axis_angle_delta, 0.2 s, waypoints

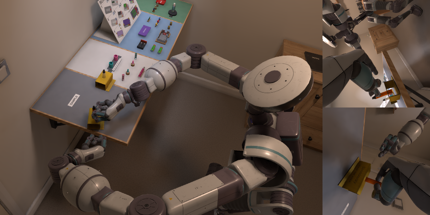R 860 107 94, 93 14 -33, -15 99 -1, 0, tips 24 43 133, 27 72 135, 9 55 79. L 778 228 71, 36 -89 -29, 92 39 -3, 7, tips 21 -39 153, 24 -78 154, 9 -54 93. Base. Camera 402 851 1222, 11 -63 -77, -93 -34 15

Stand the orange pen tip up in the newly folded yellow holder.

right position: 0.0 0.0 -1.5; rotation: 0.07 -0.88 0.47 0.1; gripper: 0.0; thumb: 0.1 0.5 -0.2; index: 0.1 -0.6 -0.3; middle: 0.0 0.0 0.0
left position: 0.0 0.0 0.0; gripper: 0.7; thumb: 0.0 0.0 0.0; middle: 0.0 0.0 0.0
base: 0.0 0.0 0.0
